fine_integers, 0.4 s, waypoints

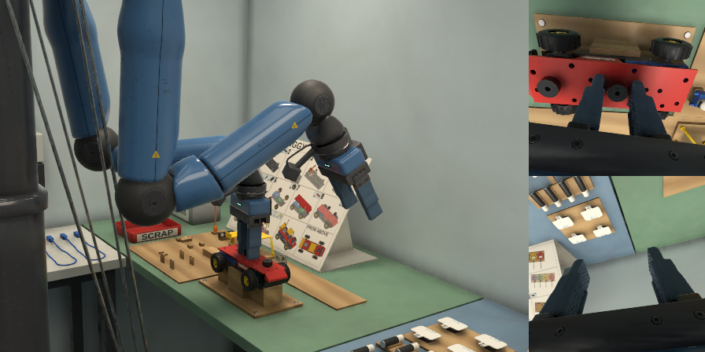R 439 -281 259, 50 -7 -87, 14 99 0, 68. L 387 6 94, 0 0 -100, 11 99 0, 31. Base. Camera -414 -1189 595, 56 80 -23, 82 -57 2
43866,-28139,25875,1811,26115,-503,6841,38677,570,9444,1664,31356,71,3062,0,0,0

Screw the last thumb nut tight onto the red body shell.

43868,-28132,25877,1810,26115,-504,6841,38604,565,9518,-2540,31290,21,302,-4,3,0
